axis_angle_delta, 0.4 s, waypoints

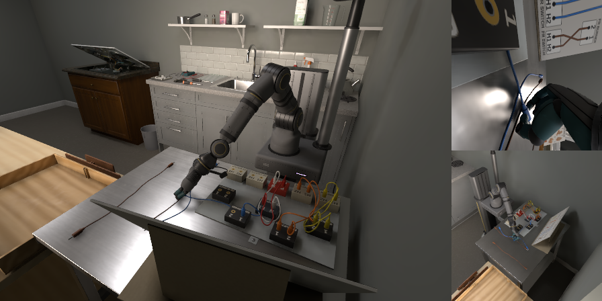R 560 -233 104, 4 -61 -79, 100 7 0, 1, tips 15 29 89, 15 48 91, 5 37 59. Base. Camera 1025 187 621, -78 -40 -49, -47 88 1

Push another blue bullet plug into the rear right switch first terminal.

position: 0.0 0.0 0.0; gripper: 0.0; thumb: 0.2 1.3 -0.6; index: 0.3 -1.4 -0.8; middle: 0.0 0.0 -0.4
base: 0.0 0.0 0.0
